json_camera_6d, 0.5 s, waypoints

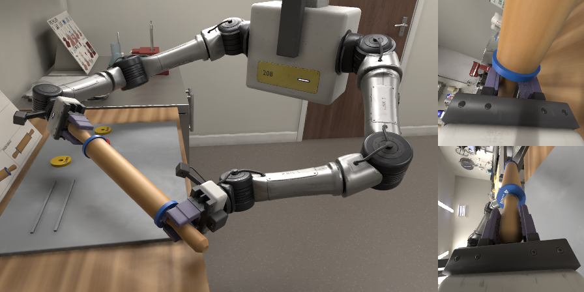R -326 -30 825, 71 50 -50, -42 87 26, 29. L -81 146 648, -70 28 -66, -23 78 58, 31. Base. Camera 517, 3 -89 -46
{"right": {"position": [-0.326, -0.030, 0.825], "rotation": [-0.567, -0.031, -0.823, -0.425, 0.867, 0.259], "gripper": 0.029}, "left": {"position": [-0.081, 0.146, 0.648], "rotation": [-0.680, -0.557, 0.476, -0.232, 0.780, 0.581], "gripper": 0.031}, "base": [0.000, 0.000, 0.000]}

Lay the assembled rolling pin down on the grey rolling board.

{"right": {"position": [-0.326, -0.030, 0.824], "rotation": [-0.569, -0.025, -0.822, -0.419, 0.869, 0.263], "gripper": 0.046}, "left": {"position": [-0.082, 0.145, 0.646], "rotation": [-0.679, -0.572, 0.460, -0.248, 0.769, 0.590], "gripper": 0.022}, "base": [0.000, 0.000, 0.000]}
